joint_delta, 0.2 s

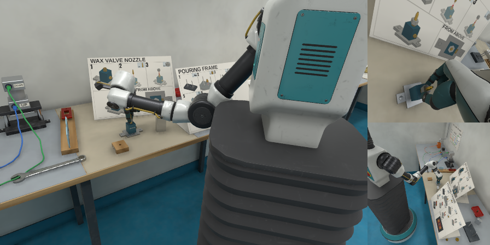R joints 28 -2 70 -39 -93 83, 517 -317 896, 1 1 -100, 9 -100 -1, 5, tips 15 32 124, 15 61 125, 7 45 62, -10 43 56, -22 42 51. Torso joints 436. Base. Camera 126 549 1382, 16 -87 -47, -98 -20 5

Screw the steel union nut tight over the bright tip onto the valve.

R552497414497436635495t502513496i502486495m500499501r500500500l500500500 B500500500
